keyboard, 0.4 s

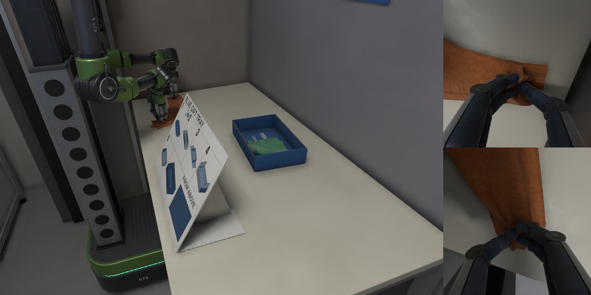R -313 600 1220, -1 100 0, 79 1 -61, 0, tips 0 -8 145, 12 6 146, -12 5 146. L -290 600 1507, 1 100 -2, -35 2 94, 0, tips 0 8 146, 12 -5 147, -12 -4 147. Base. Camera 625, -2 53 85, 100 4 0

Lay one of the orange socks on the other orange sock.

R> z44 thumb 0 -29 5 index 0 27 3 middle 0 28 3 L> a1 w4 z38 thumb 0 28 5 index 0 -27 3 middle 0 -28 3
